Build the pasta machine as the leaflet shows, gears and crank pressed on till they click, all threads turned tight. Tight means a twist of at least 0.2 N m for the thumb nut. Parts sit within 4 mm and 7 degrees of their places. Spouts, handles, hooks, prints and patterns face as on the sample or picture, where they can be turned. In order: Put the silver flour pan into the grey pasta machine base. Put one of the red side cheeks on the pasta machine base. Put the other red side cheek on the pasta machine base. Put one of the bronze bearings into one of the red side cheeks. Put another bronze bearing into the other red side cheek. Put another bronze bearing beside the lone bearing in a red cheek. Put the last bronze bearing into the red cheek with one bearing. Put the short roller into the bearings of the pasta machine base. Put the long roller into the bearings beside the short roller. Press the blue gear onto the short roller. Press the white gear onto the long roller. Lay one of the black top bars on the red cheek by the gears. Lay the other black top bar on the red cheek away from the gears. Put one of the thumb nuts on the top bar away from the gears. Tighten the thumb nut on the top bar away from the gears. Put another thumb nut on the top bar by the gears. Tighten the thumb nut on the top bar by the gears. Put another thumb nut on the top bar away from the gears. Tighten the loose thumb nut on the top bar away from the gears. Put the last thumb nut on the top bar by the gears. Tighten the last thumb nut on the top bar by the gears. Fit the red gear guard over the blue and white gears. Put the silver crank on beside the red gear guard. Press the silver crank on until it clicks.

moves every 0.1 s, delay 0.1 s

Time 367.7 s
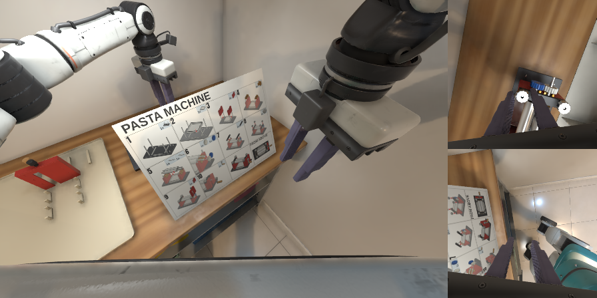C552 R536573291500600500533500406037e610504279 L449600372500600500592500460035e421536302

L500500500500446500500
L500500500500446500500e501499500
L500500500500446500500
L500500500500446500500
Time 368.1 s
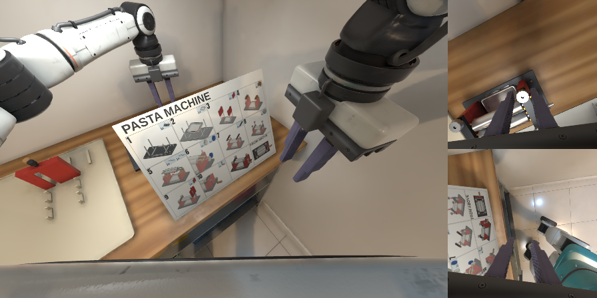C552 R536573291500600500533500406037e610504279 L449600372499600500595501531035e422535302

L500500500500445500500e500497499
L500500500500445500500
L500499500501446500500
L500501500500446500500
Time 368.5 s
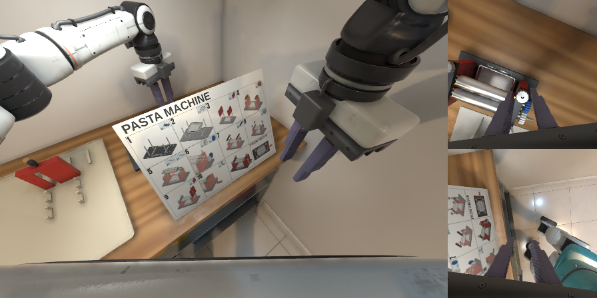C552 R536573291500600500533500406037e610504279 L449600372499600500532501595035e422535302

L500500500500445500500
L500500500500446500500e499499499
L500500500501446500500
L500500500501449500500
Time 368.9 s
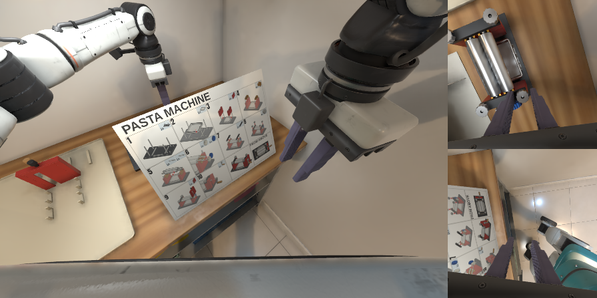C552 R536573291500600500533500406037e610505279 L449601372500600500452500588035e422536302

L500500500500468500500
hold
hold
hold
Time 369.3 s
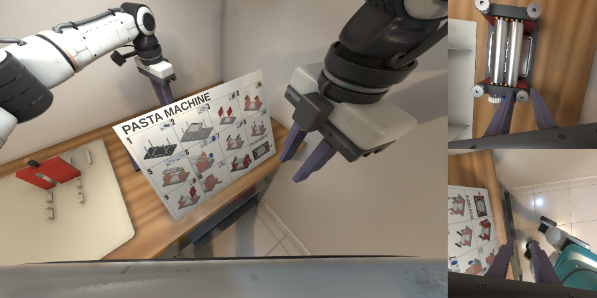C552 R536574291500600500533500406037e610505279 L449601372500600500422500563035e422536302

L500500500500500500500
L500500500500500500465
hold
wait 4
L500500500500504500500
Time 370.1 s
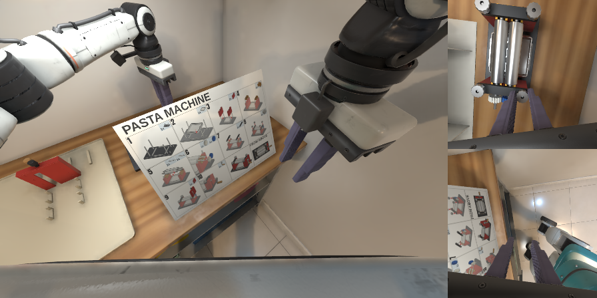C552 R536573291500600500533500406037e610505279 L449601372500600500422500563025e422536302

L500500500500523500500e500498500
L500500500500543500500
L500500500500552500500
L500500500500554500500
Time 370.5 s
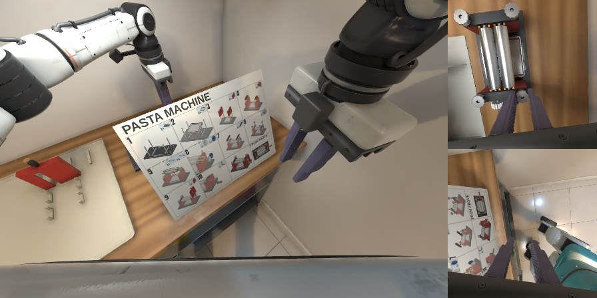C552 R536573291500600500533500406037e610505279 L449601372500600500440500580025e422535302

L500500500500555500500e500497500
L500500500499555500500
L500500500499554500500
L500500500500554500500
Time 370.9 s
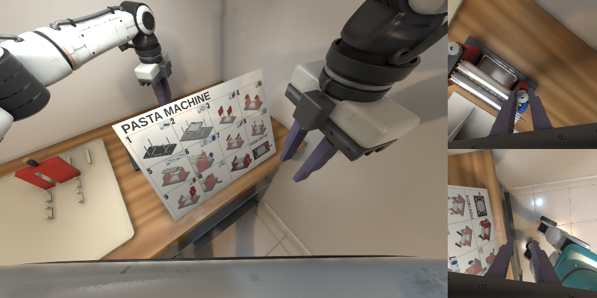C552 R536573291500600500533500406037e610504279 L449600372500600500517500598025e422535302

L500500500500555500500
L500500500499555500500e502498499
L500500500499554500500
L500500500500554500500
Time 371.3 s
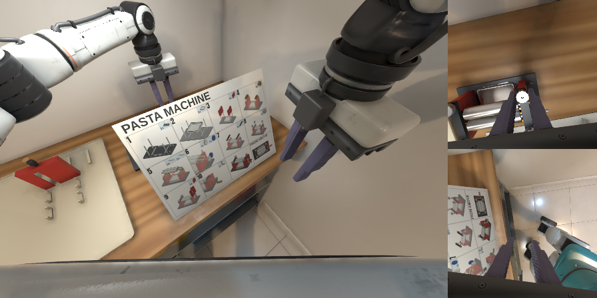C552 R536573291500600500533500406037e610504279 L449600372500600500589500545025e422535302

L500500500500554500500
L500500500500555500500
L500500500500555500500e501498501
L500500500500554500500
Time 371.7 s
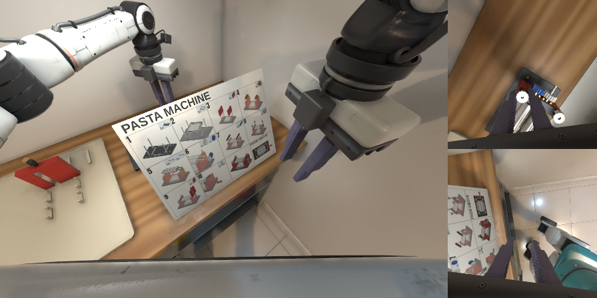C552 R536573291500600500533500406037e610504279 L449600372500600500594500465025e422536302

L500500500500554500500
L500500500500554500500
L500500500500555500500
L499500500500555500500e500498501
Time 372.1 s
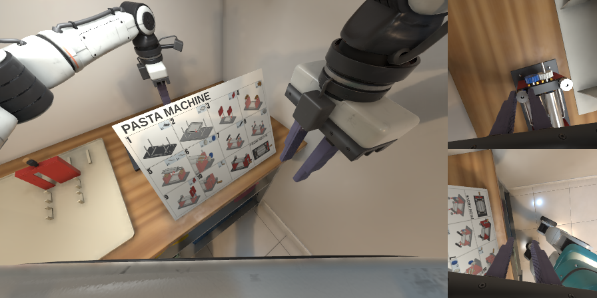C552 R536573291500600500533500406037e610504279 L449600372500600500538500407025e422536302

L499500500500554500500
L499500500500554500500
L500500500500554500500
L500500500500555500500e501499501
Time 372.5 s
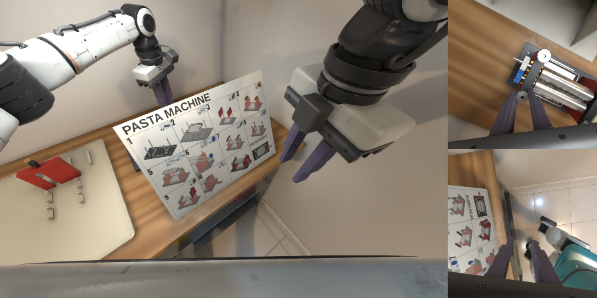C552 R536574291500600500533500406037e610505279 L449601372500600500457500410025e421537302

L500500500500555500500
L500500500500554500500
L500500500500554500500
L500500500500551500500e501497501
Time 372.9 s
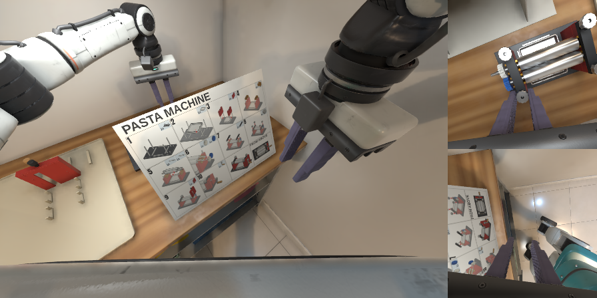C552 R536573291500600500533500406037e610504279 L449601372500600500404500470025e421537302

L500500500500532500500
hold
hold
hold
